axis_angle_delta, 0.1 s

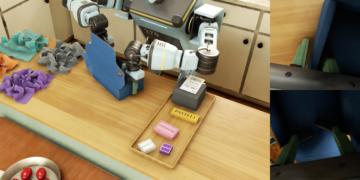R 483 -81 77, 2 10 -99, 96 -26 -1, 67. L 529 124 29, 7 -1 -100, -27 -96 -1, 26. Base. Camera 1414 815 987, -60 -46 -65, -60 80 -1

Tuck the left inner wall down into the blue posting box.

right position: -0.3 0.1 -1.4; rotation: -0.16 0.97 0.19 1.1; gripper: 6.8
left position: 0.8 -0.2 0.1; rotation: -0.28 -0.96 -0.01 8.9; gripper: 2.6
base: 0.0 0.0 0.0
